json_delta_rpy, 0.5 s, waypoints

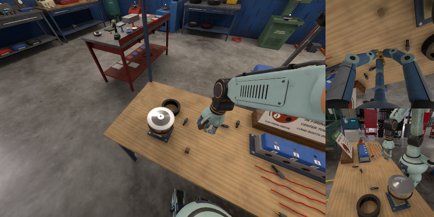R 355 97 223, 0 0 -100, 89 45 0, 11, tips 0 -12 147, 13 8 147, -11 7 147. Base. Camera 45 231 709, 60 17 -78, 27 -96 0

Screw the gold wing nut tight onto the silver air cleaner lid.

{"arm": {"position": {"x": 24.9, "y": 166.7, "z": 13.1}, "rotation": {"roll": 0.6, "pitch": -0.1, "yaw": 35.0}, "grip": 0.00, "thumb": {"thumb_x": 0.0, "thumb_y": 7.7, "thumb_z": -3.7}, "index": {"index_x": -10.5, "index_y": -6.8, "index_z": -5.9}, "middle": {"middle_x": 9.0, "middle_y": -3.9, "middle_z": -4.6}}, "base": {"forward": -0.2, "left": -0.1, "turn_left": 0.0}}
